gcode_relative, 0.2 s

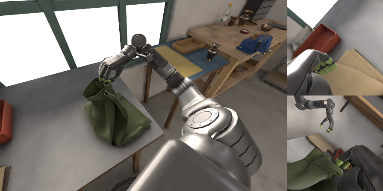R 452 -271 185, 4 50 -86, 5 86 50, 0, tips 17 48 120, 21 62 125, 3 61 125, -13 56 122, -28 58 109. L 413 311 152, 0 0 -100, -87 50 0, 62, tips 15 -9 125, 21 -85 126, 4 -86 125, -12 -86 122, -28 -88 109. Base. Head -48 45. Camera 85 -61 556, 41 -53 -74, -74 -67 6

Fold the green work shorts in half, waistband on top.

T1 G91 G1 X-1.0 Y-17.5 Z-10.4 A2.4 B-0.2 C-0.5 S0.0
T2 G91 G1 X0.0 Y0.0 Z0.0 A0.0 B0.0 C0.0 S62.3
